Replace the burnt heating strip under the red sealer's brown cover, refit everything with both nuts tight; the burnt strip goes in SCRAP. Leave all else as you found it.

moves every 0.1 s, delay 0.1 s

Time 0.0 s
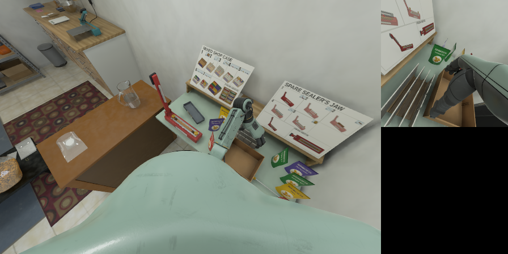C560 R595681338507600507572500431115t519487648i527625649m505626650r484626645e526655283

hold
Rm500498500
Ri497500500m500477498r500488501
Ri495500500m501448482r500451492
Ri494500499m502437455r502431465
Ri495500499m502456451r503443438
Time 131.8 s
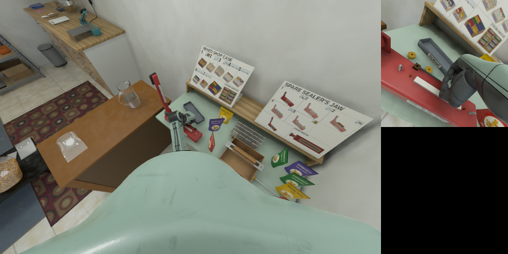C560 R495711379500600500564500577000t523548628i525565631m508553586r487549576e496663269

R500493500
R500492500
R500493500
R500493500
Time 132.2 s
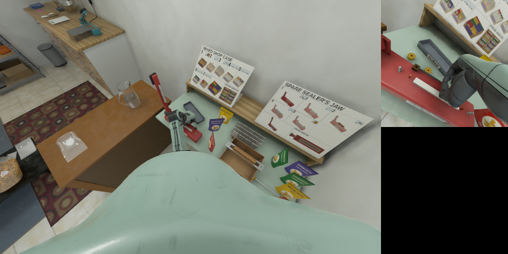C560 R495709379500600500564500577000t523548629i525565631m508553586r487549576e496663269

R500493500
R500493501
R500492501
R501491502500501500500
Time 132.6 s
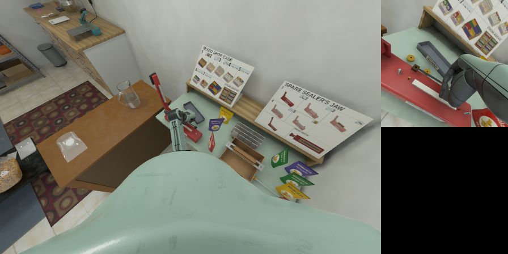C560 R495706379500600500564500577000t523548629i525565631m508552586r487549576e496663269

R505495510501503501500
R509500520502505502500
R513504529503507503500
R516506534504509503500
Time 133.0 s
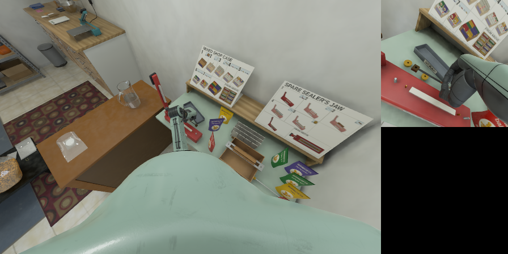C560 R498704385498600502569500573000t523548629i525565631m508552586r487549576e496661277

R518508537505510503500
R518508538505510504500
R516507536505509504500
R514506531505508503500
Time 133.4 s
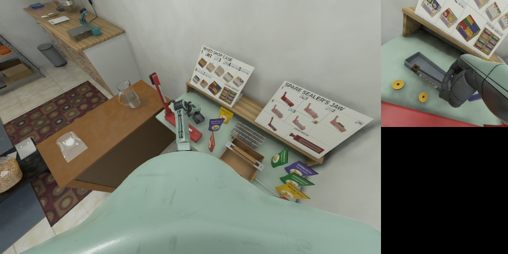C560 R505708402493599509579500562000t523548629i525565631m508552586r487549576e497654291

R512505524504507502500
R508503518503505501500
R504501509
R501500502501501500500
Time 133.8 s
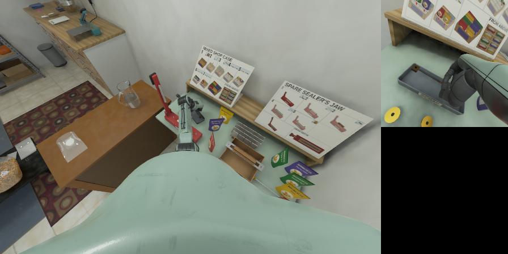C560 R509710412491599514584500555000t523548629i525565631m508552586r487549576e497649298

hold
R500500500
R500501500
R500505500500502500500
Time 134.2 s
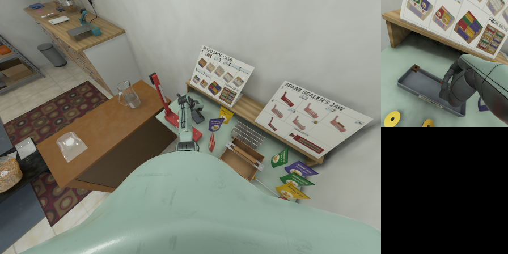C560 R510710412491599514584500554000t523548629i525565631m508552586r487549576e497649298

R500509500501504501500
R500510501501504501500
R500510500500503501500
R499509500
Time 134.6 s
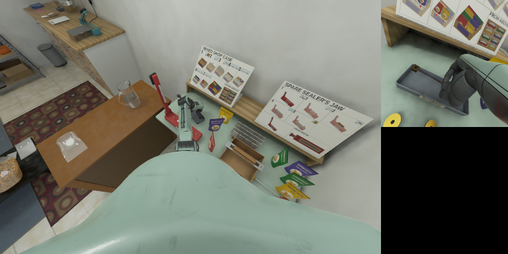C560 R510714412490598515587501550000t523548629i525565631m508552586r487549576e497648300

R500509500
R500508500
R500508500
hold
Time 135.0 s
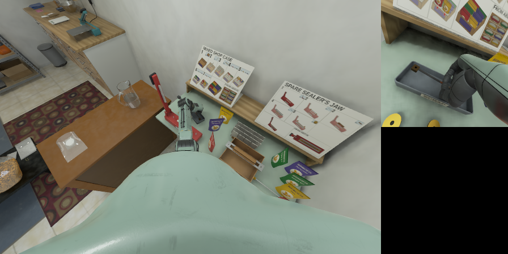C560 R509718412490598515587501549000t523548629i525565631m508552586r487549576e497648300

hold
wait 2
Rt500502499i500498499
Rt501500500i500499500
Rt500499500i500501500
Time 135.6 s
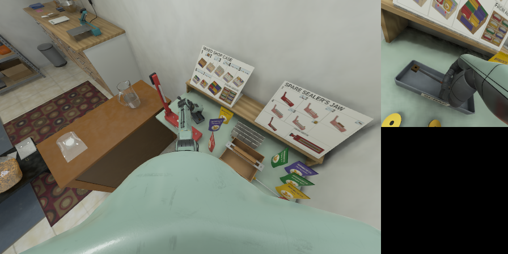C560 R509719412490598515587501549000t522548629i525565631m508552586r487549576e497648300

hold
Rt500499500i500502500
Rt500498500i500502500
Rt500494500i499505500
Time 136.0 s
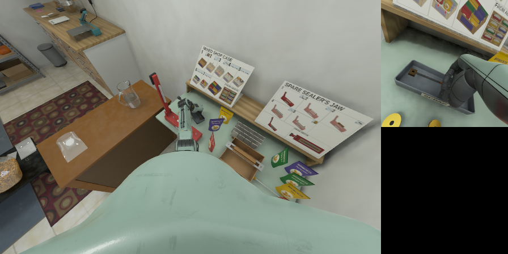C560 R509719412490598515587501549000t523547629i525566631m508552586r487549576e497648300

Rt500493500i499507500m500500502r500500502
Rm500500503r500499503
hold
Rm500500502r500500502
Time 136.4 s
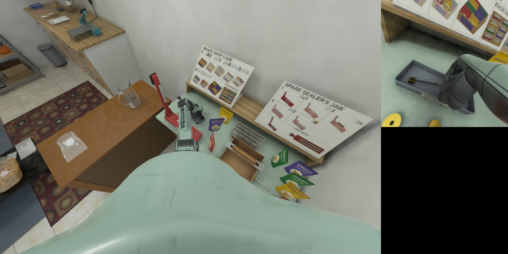C560 R509719412490598515587501549004t522540629i524573631m508552588r487548578e497648300

Rr500500501
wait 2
R500496500
R500489500
R500485500
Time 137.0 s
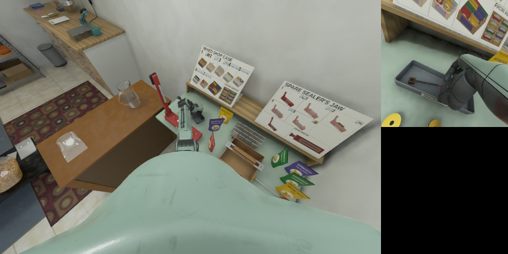C560 R509717412490598515587501549005t522539629i524574631m508552589r487548580e497648300

R500484500
R500484500
R500484500500500499500
R500483499500500498500
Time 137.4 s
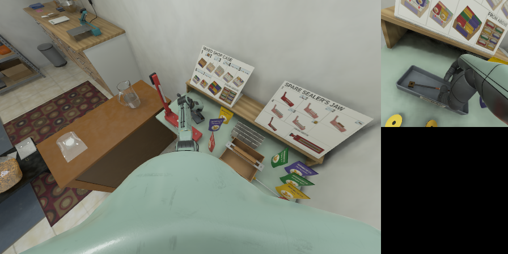C560 R510710412490598516587501549005t522539629i524574631m508552589r487548580e497649299

R500483497500499496500
R500481495501497492500
R500477493501497489500
R500474491501496487500
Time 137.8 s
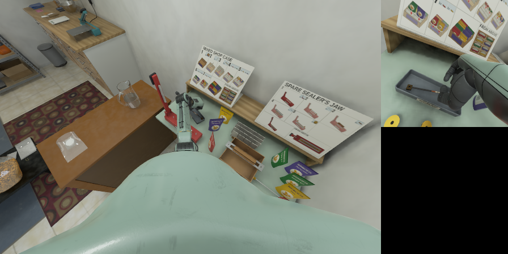C560 R510702411499599517585492552005t522539629i524574631m508552589r487548580e495651296

R501472489502495485500
R504471485503494483500
R509472481504493483500
R515475476506493485500
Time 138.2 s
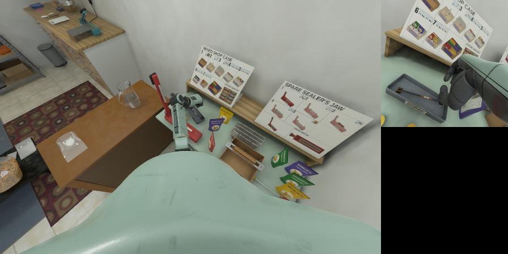C560 R513689405520595522576471557005t522539629i524574631m508552589r487548580e494656286

R522478470508492486500
R527480466510490487500
R530482464511490489500
R533484463511490490500
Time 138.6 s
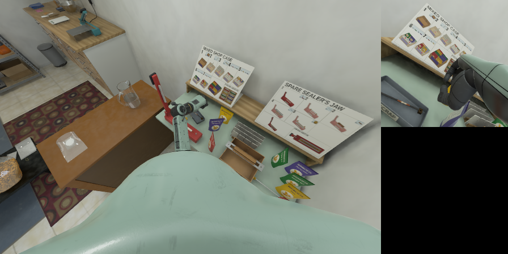C560 R523678392534586538560449561005t522539629i524574631m508552589r487548580e499665263

R536487463510491490500
R540490464509493491500
R543493468507495493500
R545497471505496495500
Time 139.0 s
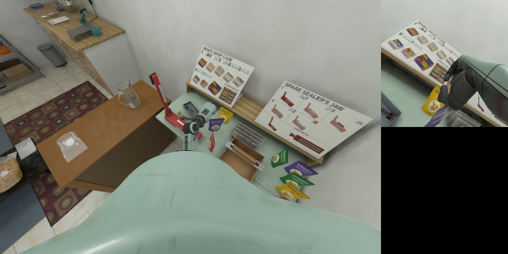C560 R540672378539575553545434560005t522539629i524574631m508552589r487548580e501667240

R547500473504498497500
R546502476503500498500
R541502479
R537502480502501499500
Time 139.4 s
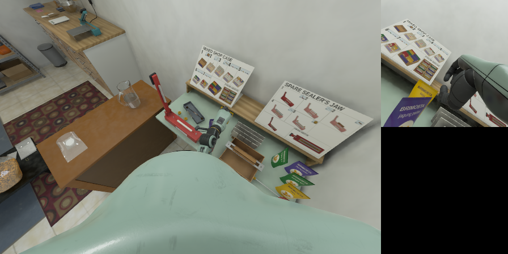C560 R560672367540571558540429558005t522539629i524574631m508552589r487548580e498667234

R535501479
R534501477500502499500
R535501474500503499500
R537501469499505500500
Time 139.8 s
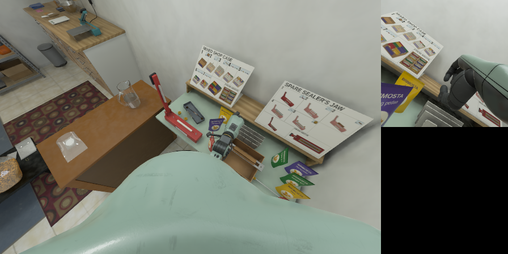C560 R576673357542569559541428556005t522539629i524574631m508552589r487548580e496667233

R537502464498506501500
R536502462498507502500
R536502461497507502500
R536502461497507502500
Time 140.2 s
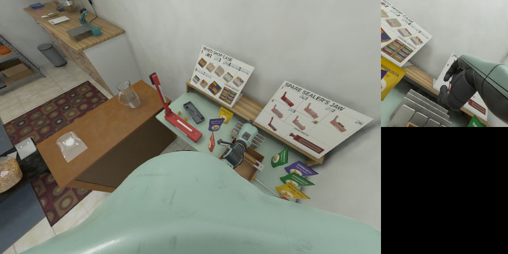C560 R593673341545572554547430554005t522539629i524574631m508552589r487548580e493667234

R534502460496507502500
R531504458494507503500
R527506456493506504500
R523507454491504505500
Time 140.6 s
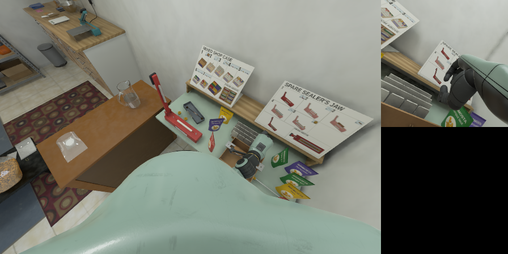C560 R607675322546577545555436554005t522539629i524574631m508552589r487548580e494667237

R519508452489503507500
R515510451487502508500
R512512451486501508500
R511513451486501509500
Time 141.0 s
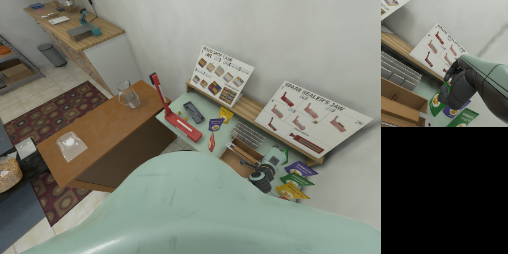C560 R615679301539587530562451561005t522539629i524574631m508552589r487548580e498667240

R510518454485501510500
R508526460484499510500
R504534468484498511500
R500541477484498511500
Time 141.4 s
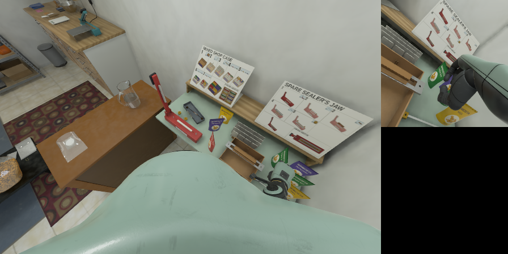C560 R619689281527596511566473570005t522539629i524574631m508552589r487548580e506667241

R497543485486497510500
R496541490489497508500
R497536494492498506500
R499529497495499503500
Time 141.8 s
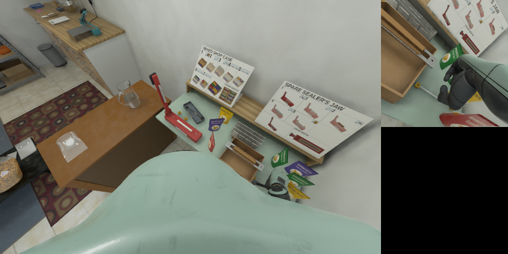C560 R617708273513599493565496576005t522539629i524574631m508552589r487548580e510667242

R500521498
R499510499499500500500
R499502500
hold
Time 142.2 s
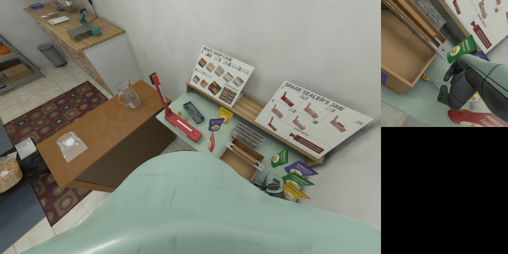C560 R617716273511599490565500576005t522539629i524574631m508552589r487548580e510667242

hold
R503503498499500498500
R506507496497500496500
R508509495496500496500
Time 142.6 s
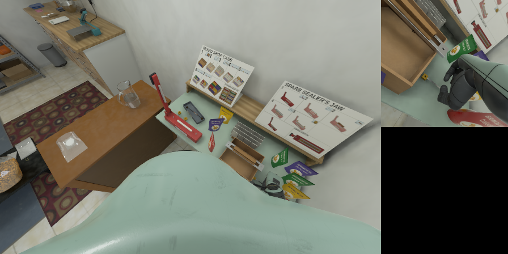C560 R618717272514598488565500576005t522539629i524574631m508552589r487548580e509667242

R508510495496500495500
R507510496496500495500
R506509496497500496500
R505507496498500497500
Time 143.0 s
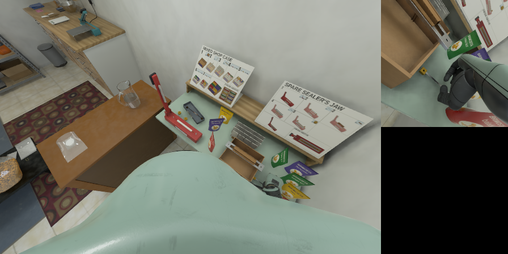C560 R622721269520596483565500576005t522539629i524574631m508552589r487548580e509667242

R503506497
R502507498
R503507498499500499500
R503506498
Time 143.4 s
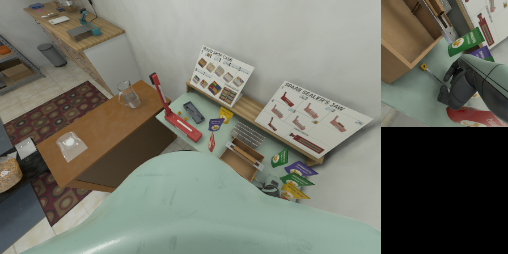C560 R624724268522596481565500576005t522539629i524574631m508552589r487548580e510667242

R502506498
hold
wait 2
Rt500504500i500496500
R500499500t500505500i500494500
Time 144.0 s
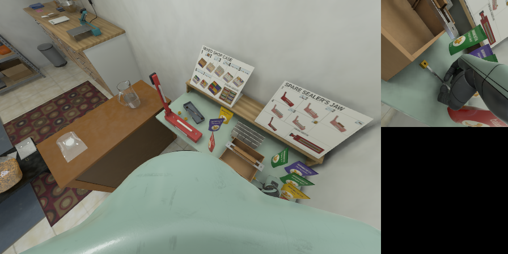C560 R624726268522596481565500576004t523539629i524574631m508552589r487548580e510667242

hold
Rt500503500i501494500
Rt500503500i501494500
Rt500503500
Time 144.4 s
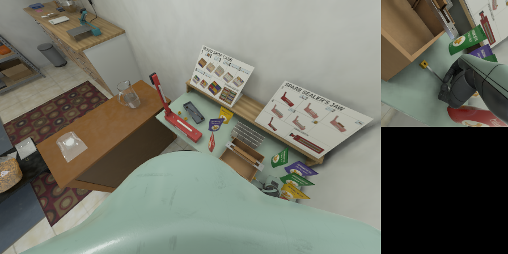C560 R624726268522596481565500576000t523545629i525566631m508552589r487548580e510667242

Rt500502499i500497498
Rt501507495i501493494m500500497r500500497
Rt502512492i503488491m500500496r500500496
Rt502513492i503488492m500500496
Rt501510495i502490495m500500496r500500497
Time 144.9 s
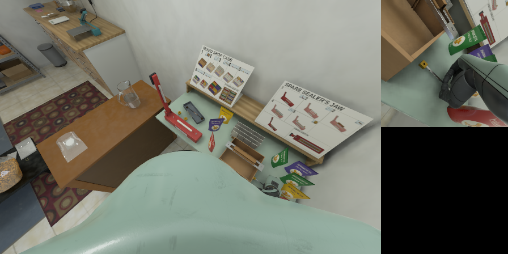C560 R624726268522596481565500576000t523547627i525564629m508552586r487548576e510667242

R499498501t501507497i502493497m500500496r500500497
R498495502t501504498i501496498m500500496r500500497
R498493502t500502499i500498499m500500498r500501498
R498491501m500500501r500501500
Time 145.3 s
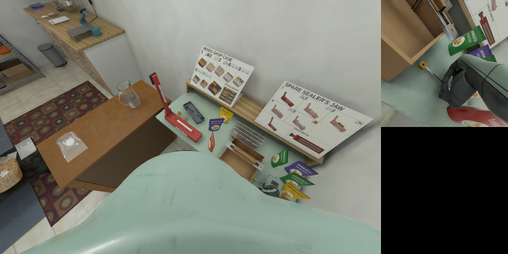C560 R624724268522596481565500576000t523546628i526563630m508553581r487549573e509667242

R499490501
R500489501m500500503r500500502
R500488500
R499488500
